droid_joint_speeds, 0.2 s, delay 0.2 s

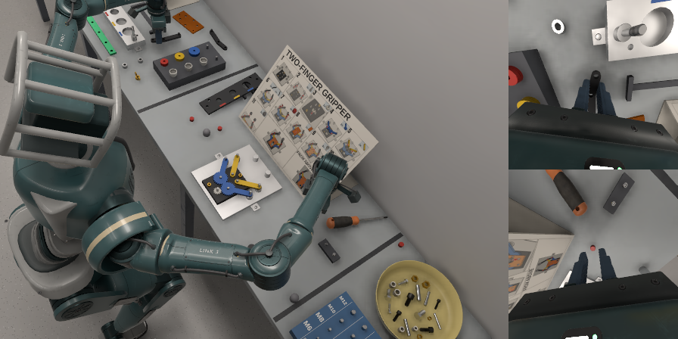R joints 108 48 -108 76 -77 88 -107, 541 -328 906, 0 0 -100, -72 -70 0, 22. L joints 106 57 -122 55 -72 80 -27, 519 532 840, 0 0 -100, 36 93 0, 15. Torso joints 279. Base. Camera -42 -629 1995, 39 38 -84, 81 -57 13

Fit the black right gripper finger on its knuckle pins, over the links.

[0.00, -0.01, 0.00, -0.01, 0.00, 0.00, 0.00, 0.80, 0.34, 0.12, 0.01, 0.80, -0.12, 0.13, 1.32, 1.00, 0.000, 0.000, 0.000, 0.00]
